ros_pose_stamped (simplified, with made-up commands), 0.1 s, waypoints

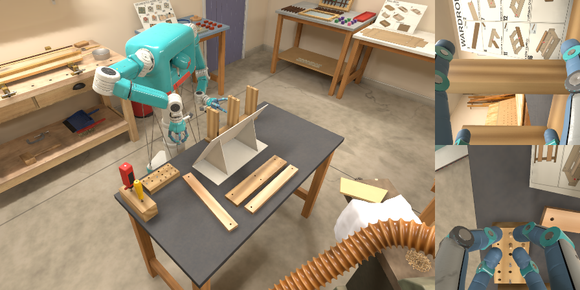R 328 -459 172, 0 2 -100, 38 -92 -1, 20, tips 0 -16 123, 17 0 123, 0 17 123, -17 0 124. L 405 -31 112, 94 -35 1, -24 -67 -71, 126, tips 0 73 123, 72 0 123, 0 -73 123, -73 0 123. Base. Camera 886 -1359 1033, -28 71 -65, 93 37 1
right_pose: {position: {x: 0.3284, y: -0.4588, z: 0.1723}, orientation: {x: -0.981, y: -0.196, z: -0.001, w: 0.008}}
right_gripper: {position: 0.0197}
right_thumb: {thumb_x: 0.0000, thumb_y: -0.0164, thumb_z: 0.1231}
right_index: {index_x: 0.0168, index_y: 0.0000, index_z: 0.1228}
right_middle: {middle_x: 0.0000, middle_y: 0.0167, middle_z: 0.1231}
right_ring: {ring_x: -0.0173, ring_y: 0.0000, ring_z: 0.1236}
left_pose: {position: {x: 0.4053, y: -0.0306, z: 0.1119}, orientation: {x: -0.591, y: 0.380, z: -0.696, w: 0.150}}
left_gripper: {position: 0.1261}
left_thumb: {thumb_x: 0.0000, thumb_y: 0.0731, thumb_z: 0.1231}
left_index: {index_x: 0.0724, index_y: 0.0000, index_z: 0.1233}
left_middle: {middle_x: 0.0000, middle_y: -0.0728, middle_z: 0.1233}
left_ring: {ring_x: -0.0725, ring_y: 0.0000, ring_z: 0.1234}
base: {forward: 0.0000, left: 0.0000, turn_left: 0.000}

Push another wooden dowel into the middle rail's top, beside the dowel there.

right_pose: {position: {x: 0.3188, y: -0.4891, z: 0.1545}, orientation: {x: -0.981, y: -0.192, z: 0.005, w: 0.005}}
right_gripper: {position: 0.0193}
right_thumb: {thumb_x: 0.0000, thumb_y: -0.0164, thumb_z: 0.1234}
right_index: {index_x: 0.0169, index_y: 0.0000, index_z: 0.1227}
right_middle: {middle_x: 0.0000, middle_y: 0.0160, middle_z: 0.1233}
right_ring: {ring_x: -0.0182, ring_y: 0.0000, ring_z: 0.1234}
left_pose: {position: {x: 0.4052, y: -0.0302, z: 0.1120}, orientation: {x: -0.590, y: 0.380, z: -0.696, w: 0.151}}
left_thumb: {thumb_x: 0.0000, thumb_y: 0.0728, thumb_z: 0.1236}
left_index: {index_x: 0.0727, index_y: 0.0000, index_z: 0.1235}
left_middle: {middle_x: 0.0000, middle_y: -0.0727, middle_z: 0.1234}
left_ring: {ring_x: -0.0725, ring_y: 0.0000, ring_z: 0.1236}
base: {forward: 0.0003, left: 0.0000, turn_left: -0.001}
